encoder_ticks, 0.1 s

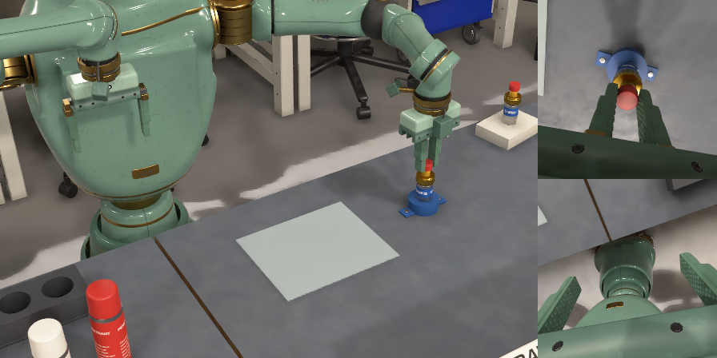R joints 133 32 -93 113 -96 112 -136, 399 -100 254, 0 0 -100, 0 -100 0, 110. L joints 96 68 -79 85 127 -119 -114, 517 470 107, 1 0 -100, -18 98 0, 22. Torso joints 253. Base. Camera 1660 -308 1004, -77 30 -56, 39 92 -3
3566,2407,987,3334,952,3326,506,110,3145,2826,1153,3014,3497,699,756,22,253,0,0,2048

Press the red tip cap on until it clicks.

3567,2408,988,3335,953,3326,506,110,3153,2825,1153,3012,3507,685,764,0,253,0,0,2048
